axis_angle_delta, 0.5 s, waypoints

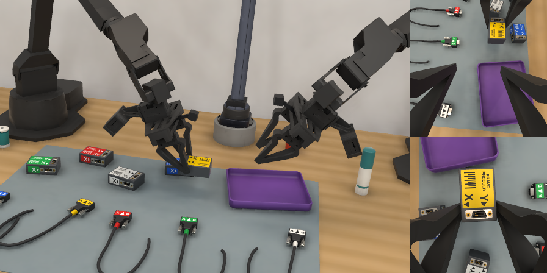R 296 -58 63, -3 41 -91, 100 6 0, 40. L 329 86 125, 1 -64 -77, -100 -6 3, 59. Camera 1203 120 522, -91 -14 -40, -18 98 6

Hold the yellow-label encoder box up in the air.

right position: 1.9 0.6 -3.2; rotation: 0.14 0.17 -0.98 2.0; gripper: 3.5
left position: -0.6 -2.3 -1.8; rotation: -0.75 -0.42 -0.51 0.4; gripper: 5.9
